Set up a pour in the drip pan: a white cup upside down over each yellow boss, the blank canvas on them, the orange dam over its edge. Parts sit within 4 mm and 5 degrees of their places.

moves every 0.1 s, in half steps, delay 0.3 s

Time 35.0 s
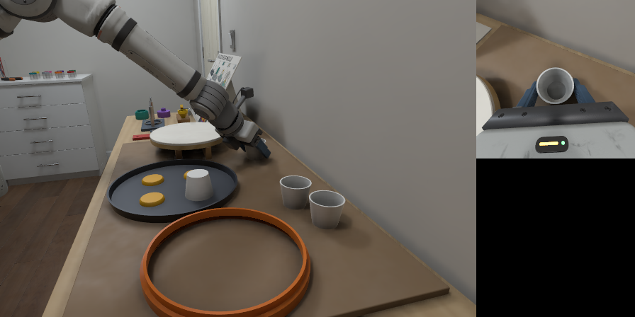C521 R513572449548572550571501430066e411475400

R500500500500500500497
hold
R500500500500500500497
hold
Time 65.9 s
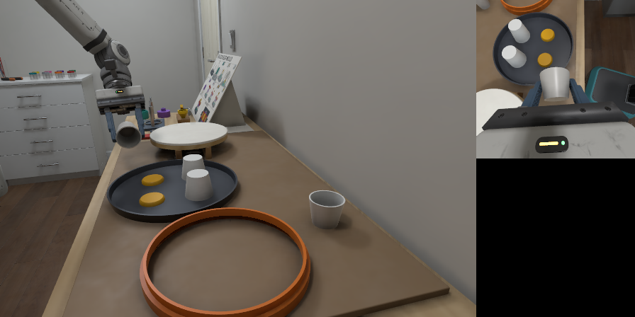C521 R433553428522581446406503466055e369441417

R513490472525528503500
R514492470526528501500
R515492472524528500500
R514492473524528500500
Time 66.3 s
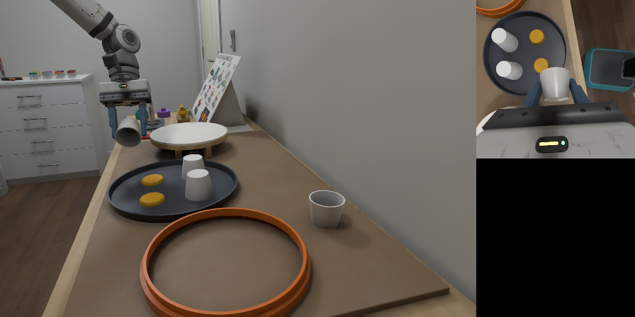C521 R436551423508591458401503488055e371438409

R514496473524528497500
R515496472525528496500
R515498472525528496500
R514498473523528495500
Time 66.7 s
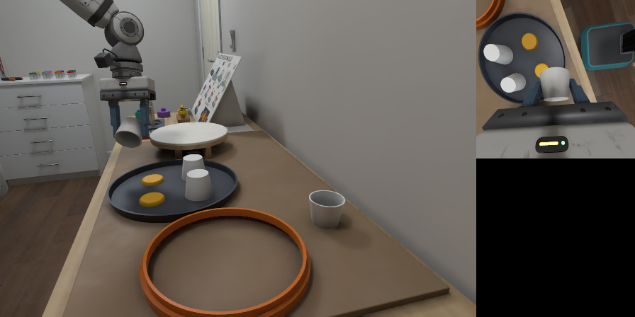C521 R439549417500597475401503510055e372436400

R516500474523528492500
R517500473524530490500
R517500473523530489500
R517500473521528488500
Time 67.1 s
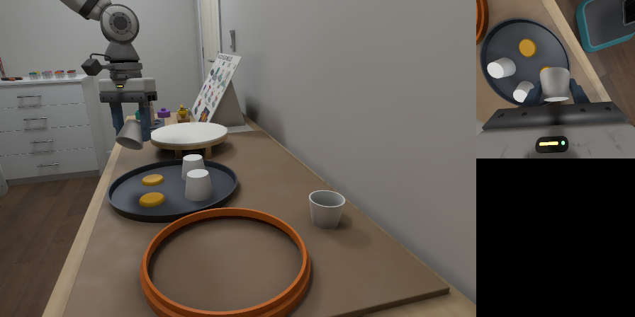C521 R443549411501600494405503532055e372434393

R517500473521528488500
R518500471521528488500
R518500471520528485500
R517502473517528483500
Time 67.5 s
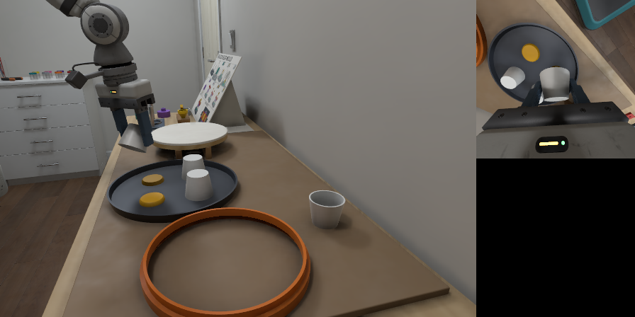C521 R447549405509599510415503552055e370433386

R517502473517528483500
R520500472518528481500
R520500472517528480500
R517502473517528480500
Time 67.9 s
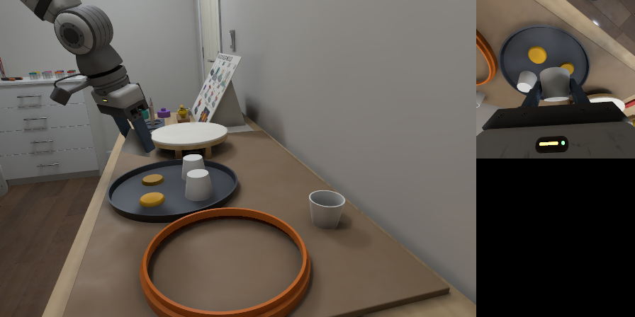C521 R451549398524595521429503570055e368432381

R516506474516526482500
R515508476513524485500
R513510482512520487500
R509514487509518487500
